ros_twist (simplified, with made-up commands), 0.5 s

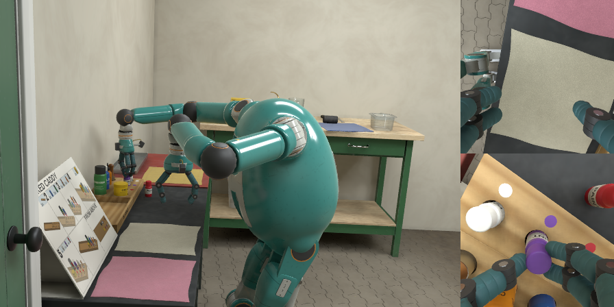R 500 -428 886, -3 2 -100, -43 90 3, 13, tips 0 -17 144, 12 16 146, -12 12 145. L 355 157 960, 1 0 -100, 100 -1 1, 69, tips 0 44 145, 12 -42 146, -12 -42 146. Base. Camera 548 1706 1461, -22 -95 -22, -98 21 5

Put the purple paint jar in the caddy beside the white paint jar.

right_twist: {linear: {x: 0.000, y: -0.001, z: -0.024}, angular: {x: 0.00, y: 0.00, z: 0.00}}
right_gripper: {position: 0.000}
right_thumb: {thumb_x: 0.000, thumb_y: 0.000, thumb_z: 0.000}
right_index: {index_x: 0.000, index_y: 0.000, index_z: 0.000}
right_middle: {middle_x: 0.000, middle_y: 0.000, middle_z: 0.000}
left_twist: {linear: {x: 0.000, y: 0.000, z: 0.000}, angular: {x: 0.00, y: 0.00, z: 0.00}}
left_gripper: {position: 0.070}
left_thumb: {thumb_x: 0.000, thumb_y: 0.000, thumb_z: 0.000}
left_index: {index_x: 0.000, index_y: 0.000, index_z: 0.000}
left_middle: {middle_x: 0.000, middle_y: 0.000, middle_z: 0.000}
cmd_vel: {linear: {x: 0.000, y: 0.000}, angular: {z: 0.000}}
